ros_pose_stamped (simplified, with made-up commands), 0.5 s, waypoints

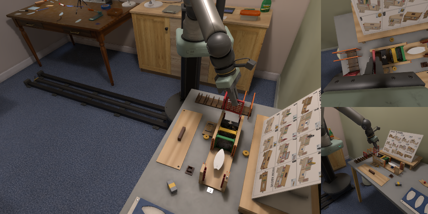R 648 87 148, 21 35 -91, 86 -51 0, 6. Base. Camera 1229 -146 671, -73 -6 -68, -2 100 -6
pose: {position: {x: 0.6478, y: 0.0866, z: 0.1481}, orientation: {x: -0.850, y: -0.485, z: -0.180, w: 0.103}}
gripper: {position: 0.0056}
base: {forward: 0.0000, left: 0.0000, turn_left: 0.000}

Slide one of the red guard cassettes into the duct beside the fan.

pose: {position: {x: 0.6510, y: 0.0888, z: 0.1395}, orientation: {x: -0.822, y: -0.531, z: -0.174, w: 0.113}}
gripper: {position: 0.0061}
base: {forward: -0.0001, left: -0.0003, turn_left: 0.000}
